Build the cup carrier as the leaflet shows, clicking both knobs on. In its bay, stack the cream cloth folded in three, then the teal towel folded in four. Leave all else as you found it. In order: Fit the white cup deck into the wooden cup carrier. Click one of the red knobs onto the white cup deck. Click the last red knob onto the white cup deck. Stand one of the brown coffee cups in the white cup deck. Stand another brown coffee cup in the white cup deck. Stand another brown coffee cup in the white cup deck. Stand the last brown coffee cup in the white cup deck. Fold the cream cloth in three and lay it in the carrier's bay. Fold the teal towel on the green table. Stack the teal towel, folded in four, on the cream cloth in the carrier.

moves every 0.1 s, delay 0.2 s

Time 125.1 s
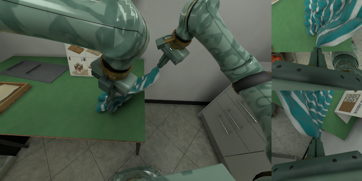C549 R530562345476591533443460572003e596553305 L476562303467592522579539453002e423500285 E491549

R520454466508518505500 L489453502508529508500e480491486
R519453466508518505500 L491453503508528507500
R517451467508517504500 L492452503508526506500
R513449468507515503500 L494450504508524504500e478492482
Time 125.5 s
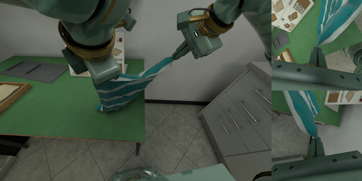C549 R538543332480585549466447578003e609537298 L471543303471585544549552430003e415494279 E491549

R511447470507514502500 L496448505508522503500e481495485
R509448472507513502500e502445473 L498448505508521503500e484496486
R508451474507512501500e502446466 L499452505507519502500e487498489
R506462480505509501500e500459470 L499463503506514501500
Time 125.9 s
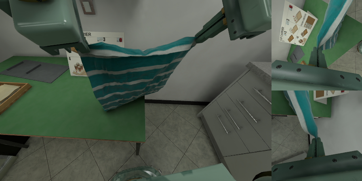C549 R544522319489578562485437576003e613516290 L469522305485578560521562424003e407491272 E491549

R504475486503506501500e499475480 L499476502504509501500
R502488494 L500489502502505501500
R501495499501501500500
L500499500
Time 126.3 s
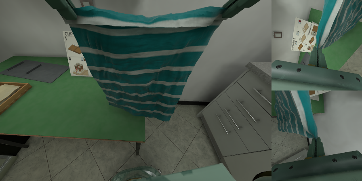C549 R546508312495574568495432573003e614500279 L469508307495574568506568427003e403491269 E491549

hold
R500500499
hold
hold
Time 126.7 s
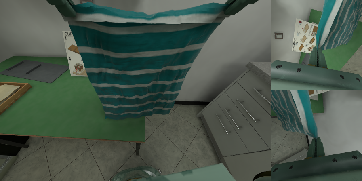C549 R546508312496573568495432573003e613499278 L469508307496573568505568427003e402491269 E491549

hold
B500503500
B500508499
B500515498
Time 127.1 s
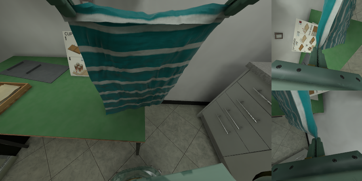C549 R546508312496573568495432573003e614499278 L469508307496573568505568427003e402491269 E491549

R498499499500501500500 L498500499 B499522497
B499529496
B499536495
B499542495
